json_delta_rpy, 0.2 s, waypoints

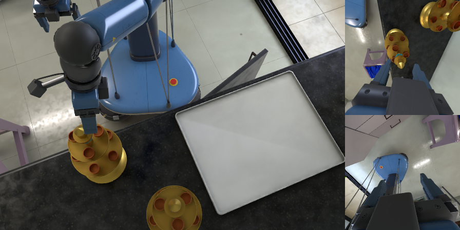R 240 -220 195, 0 0 -100, 0 -100 0, 94. L 623 -92 363, 21 -13 -97, 97 12 19, 60. Base. Camera 910 74 1062, -37 3 -93, 8 100 0

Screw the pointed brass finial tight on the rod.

{"right": {"position": {"x": 0.1, "y": 0.1, "z": 0.1}}, "left": {"position": {"x": -21.5, "y": 31.9, "z": -2.7}, "rotation": {"roll": -4.1, "pitch": -6.9, "yaw": 0.3}}, "base": {"forward": 0.0, "left": 0.1, "turn_left": 0.0}}
